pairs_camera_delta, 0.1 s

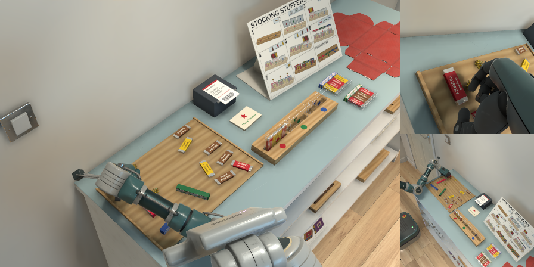R -241 173 1379, -6 68 73, 11 -72 68, 17, tips 17 25 107, 17 69 108, 6 44 74, -10 40 66, -21 39 60. Base. Camera 1149, -2 -69 -73

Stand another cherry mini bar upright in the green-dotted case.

position x=+1 y=-2 z=+3 rotation rx=+0.8 ry=+11.4 rz=+14.0 grip=+1 thumb thumb_x=+0 thumb_y=+0 thumb_z=+0 index index_x=+0 index_y=+0 index_z=+0 middle middle_x=+0 middle_y=+0 middle_z=+0 ring ring_x=+0 ring_y=+0 ring_z=+0 little little_x=+0 little_y=+0 little_z=+0 | base forward=+0 left=+0 turn_left=+0.0
